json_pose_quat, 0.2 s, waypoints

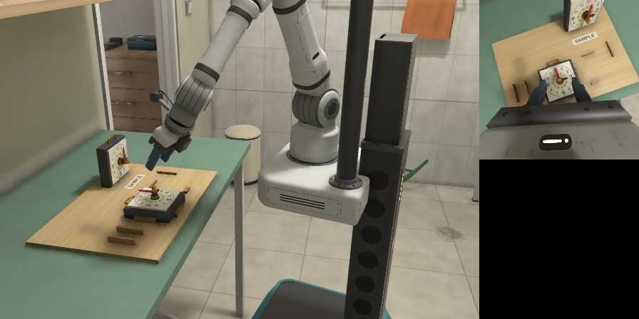R 351 396 158, 54 -3 -84, -5 -100 1, 51. Camera -309 1289 626, 40 -83 -39, -90 -43 -1
{"arm": {"position": [0.351, 0.396, 0.158], "rotation": [0.010, 0.959, -0.024, 0.282], "gripper": 0.051}}

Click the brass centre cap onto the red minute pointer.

{"arm": {"position": [0.334, 0.398, 0.166], "rotation": [0.011, 0.920, -0.024, 0.391], "gripper": 0.070}}
